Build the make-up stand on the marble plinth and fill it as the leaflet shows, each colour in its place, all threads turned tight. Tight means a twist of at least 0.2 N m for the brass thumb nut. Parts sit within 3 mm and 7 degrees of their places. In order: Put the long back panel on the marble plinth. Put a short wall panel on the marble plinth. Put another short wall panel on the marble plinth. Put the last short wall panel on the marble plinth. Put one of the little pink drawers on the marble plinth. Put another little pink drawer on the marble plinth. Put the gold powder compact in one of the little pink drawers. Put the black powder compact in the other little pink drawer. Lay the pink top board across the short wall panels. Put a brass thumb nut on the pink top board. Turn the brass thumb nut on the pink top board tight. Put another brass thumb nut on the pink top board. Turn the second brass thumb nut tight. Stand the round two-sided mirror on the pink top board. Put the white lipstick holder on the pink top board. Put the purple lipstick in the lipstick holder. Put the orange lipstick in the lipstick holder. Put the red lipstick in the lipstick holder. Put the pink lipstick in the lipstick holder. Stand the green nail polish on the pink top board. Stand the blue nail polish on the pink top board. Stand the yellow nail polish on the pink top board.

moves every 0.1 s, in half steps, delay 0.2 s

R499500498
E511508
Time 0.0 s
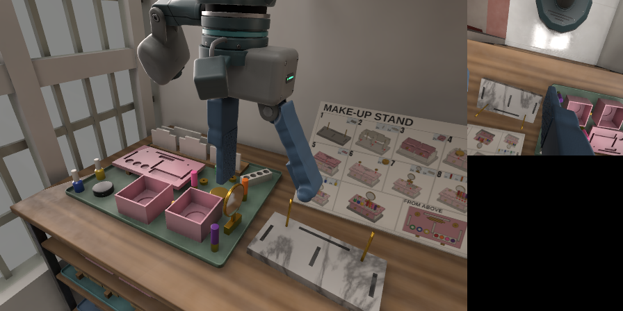C529 R502550319500600499415500552090e456435253

E536527
E568552
E592570
E596573
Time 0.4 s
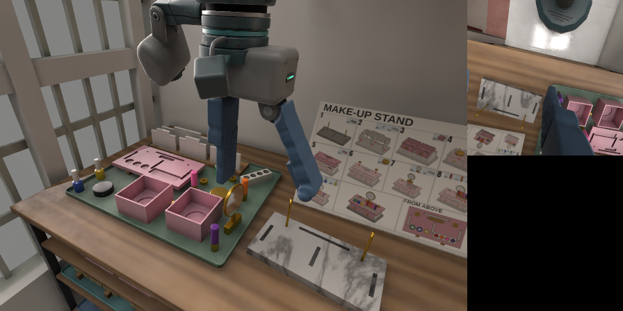C529 R502550319500600499415500552090e456435253

E576558
hold
hold
hold
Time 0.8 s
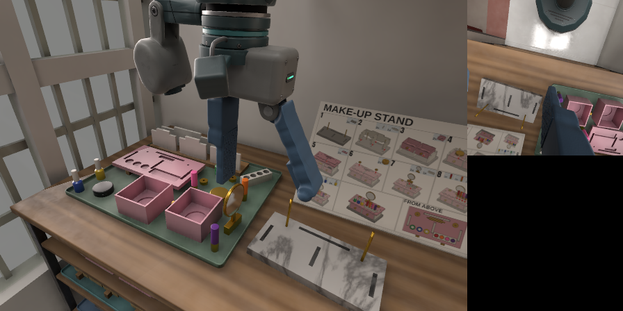C529 R502550319500600499415500552090e456435253

hold
hold
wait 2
B502502500
B507509500
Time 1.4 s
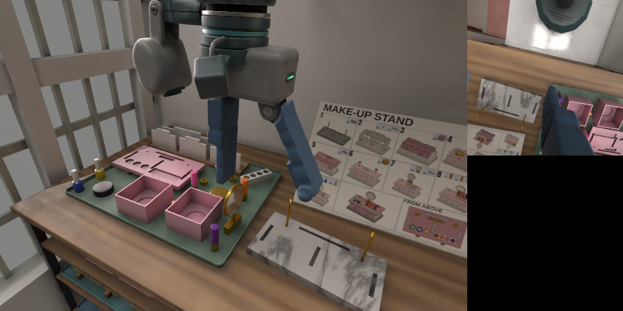C529 R502550319500600499415500552090e456435253

B514519500
B522529500
B529537500
B535544499
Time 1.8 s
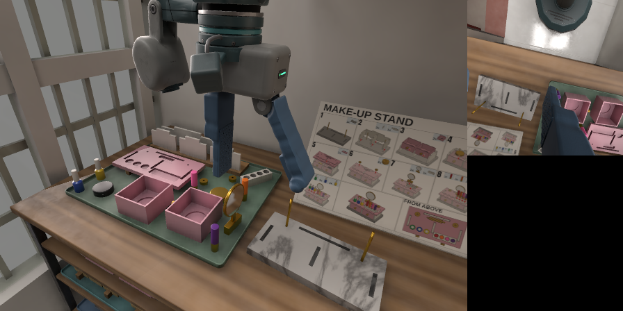C529 R500550324500600500415500552090e454435257

R497502499 B540550499
B543554500
R497502499 B543555500
B542554500
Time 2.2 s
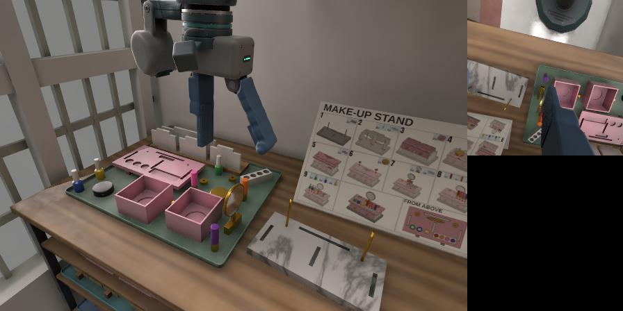C529 R492550346500600499415500553090e447435277

B540551499
B537547500
B532540500
B525532500
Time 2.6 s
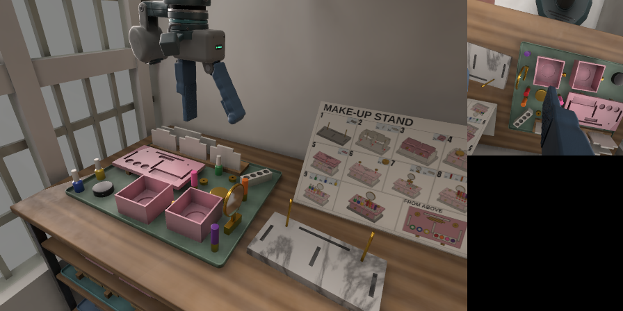C529 R483550372500600499415500553090e437435303

B517522500
B509512500
hold
hold
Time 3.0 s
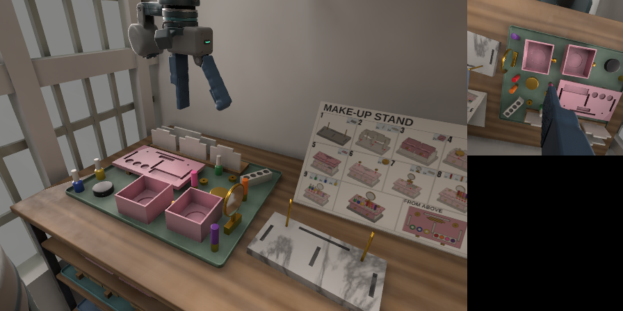C529 R477550385500600499415500553090e431435319

hold
hold
hold
hold
R495504508500486500500
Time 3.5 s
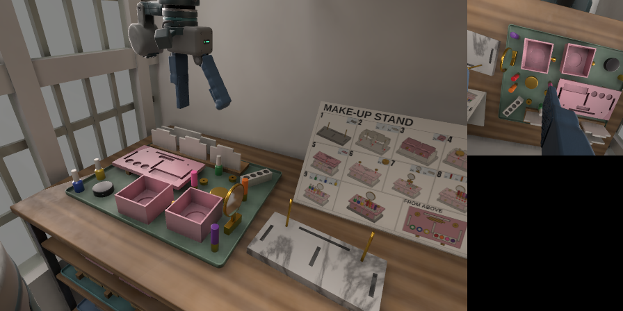C529 R477550386500600499415500553090e431435320

R491508520500468500500
R483512539500442500500
R477516553500420500500
R472520565502404499500
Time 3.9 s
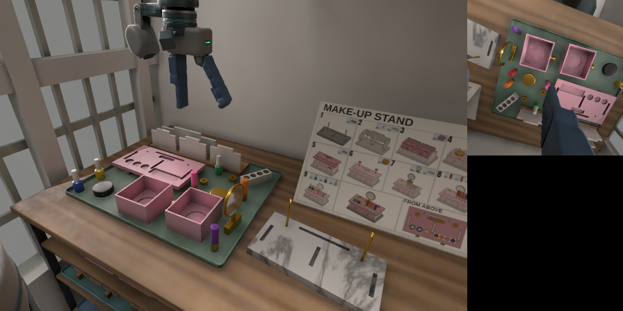C529 R476551389500600499408500540090e431436322

R471522568502400500500
R472520570502398500500
R473520570500398500500
R473520567501400498500
